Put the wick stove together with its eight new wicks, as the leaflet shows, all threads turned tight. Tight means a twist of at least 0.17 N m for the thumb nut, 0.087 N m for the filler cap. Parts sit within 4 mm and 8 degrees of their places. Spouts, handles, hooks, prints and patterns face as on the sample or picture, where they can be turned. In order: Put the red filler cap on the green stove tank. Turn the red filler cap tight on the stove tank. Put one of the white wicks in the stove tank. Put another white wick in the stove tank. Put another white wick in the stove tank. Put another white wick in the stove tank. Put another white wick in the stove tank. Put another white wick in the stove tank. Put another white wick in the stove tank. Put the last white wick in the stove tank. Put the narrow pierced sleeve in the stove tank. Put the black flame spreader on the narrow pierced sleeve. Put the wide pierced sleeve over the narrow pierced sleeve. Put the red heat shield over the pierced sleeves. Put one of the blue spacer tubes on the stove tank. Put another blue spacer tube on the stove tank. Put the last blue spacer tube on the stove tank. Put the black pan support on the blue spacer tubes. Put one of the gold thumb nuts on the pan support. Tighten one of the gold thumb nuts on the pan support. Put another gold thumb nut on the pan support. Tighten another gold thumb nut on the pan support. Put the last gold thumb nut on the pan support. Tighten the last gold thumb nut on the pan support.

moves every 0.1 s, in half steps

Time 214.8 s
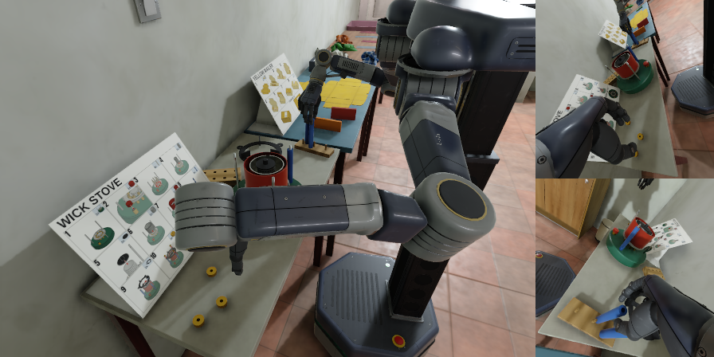C536 R539637538500600500447500415030t515524624i524569626m507569625r490540566l479539560e621606548 L482608340500600500507500400039t515480624i523427626m506426626r490460565l479461560e554570323

R502532501
R502518501
hold
hold
Rt500505500i500494500m500496500
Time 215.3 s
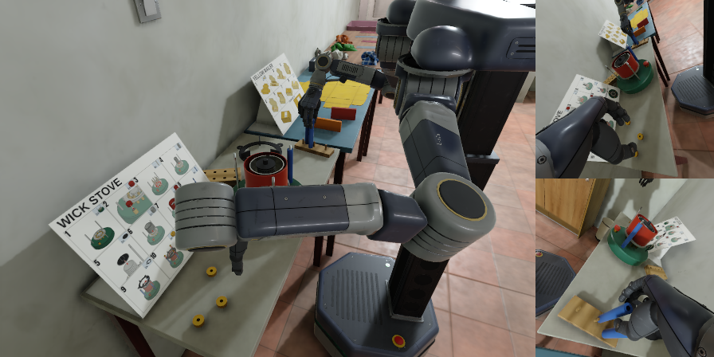C536 R539641538500600500447500415030t515524624i524569626m507569625r490540566l479539560e621607546 L482608340500600500507500400039t515480624i523427626m506426626r490460565l479461560e554570323

Ri500493500m500495500
Rt500505500i500493499m500495500
Rt500505500i500493499m500495500
Rt500504500i500494500m500495500
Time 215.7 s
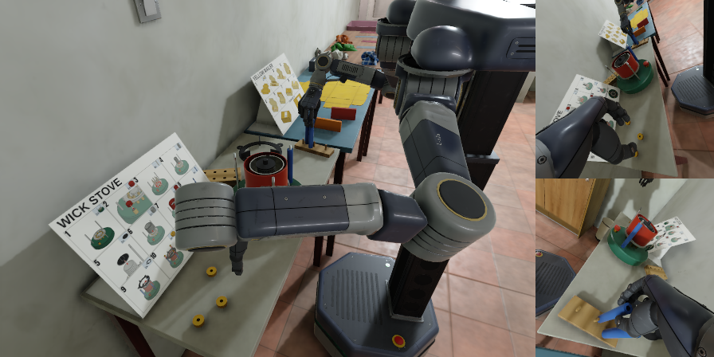C536 R539641538500600500447500415017t515530625i524561625m507563625r490540566l479539560e621607546 L482608340500600500507500400039t515480624i523427626m506426626r490460565l479461560e554570323

Rt500502500i500498500m500495500
Rt501500500i500501500m500495500
Rm500497500
Rt501508498i499495499m499498499l500500499
